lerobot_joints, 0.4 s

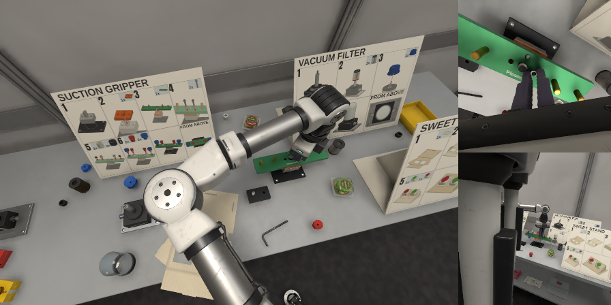R joints -6 94 85 107 85 94 63, 566 -353 97, 1 0 -100, 27 -96 0, 9. Torso joints 602. Base. Camera 445 -16 655, 41 -27 -87, -60 -80 -4
{"j1.pos": -6.5, "j2.pos": 94.3, "j3.pos": 84.7, "j4.pos": 107.4, "j5.pos": 84.8, "j6.pos": 94.1, "j7.pos": 63.0, "grip.pos": 8, "t1.pos": 602.2, "forward.pos": 0.0, "left.pos": 0.0, "turn_left.pos": 0.0}

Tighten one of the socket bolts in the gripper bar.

{"j1.pos": -6.1, "j2.pos": 95.1, "j3.pos": 85.6, "j4.pos": 106.6, "j5.pos": 84.1, "j6.pos": 93.3, "j7.pos": 26.6, "grip.pos": 21, "t1.pos": 603.8, "forward.pos": -0.1, "left.pos": 0.1, "turn_left.pos": 0.0}
